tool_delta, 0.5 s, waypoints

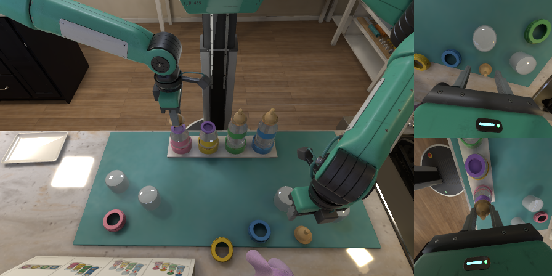R -101 502 456, 0 100 0, -2 0 -100, 31. L 228 569 189, -1 100 1, 99 1 10, 58. Base. Camera 668, -2 80 60, 100 2 0

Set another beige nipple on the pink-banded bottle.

R499501500500500500492 L469511512500499513500 B500500500
